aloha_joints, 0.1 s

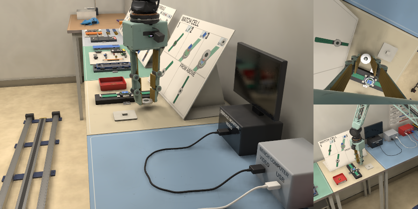R joints -39 47 111 0 22 -68, 599 455 43, 0 0 -100, -96 -28 0, 42. Torso joints 162. Base. Camera 419 -565 414, 19 91 -36, 98 -21 0
[-0.674, 0.823, 1.929, 0.005, 0.385, -1.186, 0.24, 0.162, 0.000, 0.000, 0.000]

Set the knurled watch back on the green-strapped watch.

[-0.685, 0.794, 1.918, 0.005, 0.433, -1.473, 0.21, 0.162, 0.000, 0.000, 0.000]
